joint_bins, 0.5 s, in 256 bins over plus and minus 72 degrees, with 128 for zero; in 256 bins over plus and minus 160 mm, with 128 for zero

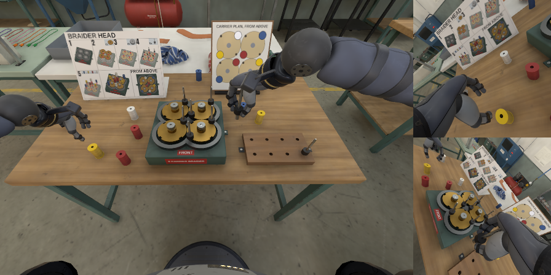R joints 96 47 -84 120 75 -69 42, 490 -93 239, 0 -1 -100, 82 58 0, 18, tips 15 31 124, 24 64 125, 6 63 125, -10 43 56, -22 42 51. L joints 81 83 -92 108 58 -53 49, 519 440 108, -1 0 -100, -98 -21 1, 45, tips 15 -17 124, 24 -76 126, 6 -76 125, -10 -40 66, -21 -39 60. Torso joints 686. Base. Head 0 52. Camera 126 0 571, 62 0 -78, 0 -100 0

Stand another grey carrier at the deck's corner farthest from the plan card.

133 85 123 112 111 108 177 8 128 128 128 128 128 128 128 128 128 128 128 128 128 128 128 128 128 128 128 128 128 128 119 128 128 128 128 128 128 128 128 128 128 128 128 128 128 128 128 128 128 128 128 128
